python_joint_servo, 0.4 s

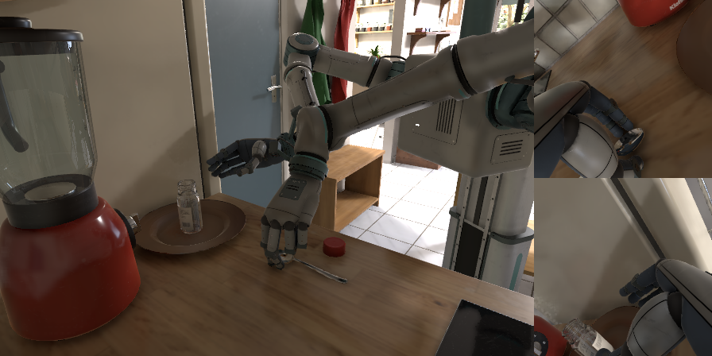R joints 114 34 50 121 -17 95 -8, 607 -59 104, 81 52 -26, 54 -84 2, 70, tips 15 5 122, 21 89 123, 4 90 123, -13 90 119, -28 91 104. L joints 123 36 49 108 -83 -86 136, 569 165 15, 0 -1 -100, -79 -62 0, 31, tips 14 -21 122, 23 -66 123, 6 -68 122, -8 -31 77, -18 -32 70. Torso joints 786. Camera 744 640 346, -29 -89 -36, -95 32 -3
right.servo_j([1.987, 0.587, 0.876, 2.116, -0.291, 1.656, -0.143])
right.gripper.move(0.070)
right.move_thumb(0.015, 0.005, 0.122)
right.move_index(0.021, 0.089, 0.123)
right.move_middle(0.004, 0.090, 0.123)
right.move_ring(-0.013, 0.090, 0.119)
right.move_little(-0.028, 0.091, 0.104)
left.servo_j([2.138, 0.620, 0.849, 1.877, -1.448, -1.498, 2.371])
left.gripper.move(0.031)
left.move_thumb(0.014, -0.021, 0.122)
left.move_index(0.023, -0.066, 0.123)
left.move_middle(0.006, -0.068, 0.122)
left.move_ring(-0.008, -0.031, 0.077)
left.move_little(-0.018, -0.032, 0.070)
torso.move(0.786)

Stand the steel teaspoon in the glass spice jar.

right.servo_j([1.986, 0.586, 0.877, 2.114, -0.290, 1.655, -0.144])
right.move_thumb(0.015, 0.004, 0.122)
right.move_middle(0.005, 0.090, 0.123)
right.move_ring(-0.012, 0.090, 0.120)
right.move_little(-0.028, 0.091, 0.103)
left.servo_j([2.135, 0.620, 0.845, 1.874, -1.456, -1.496, 2.372])
left.gripper.move(0.023)
left.move_thumb(0.015, -0.029, 0.120)
left.move_index(0.023, -0.066, 0.122)
left.move_middle(0.006, -0.067, 0.122)
left.move_ring(-0.008, -0.030, 0.073)
left.move_little(-0.017, -0.032, 0.068)
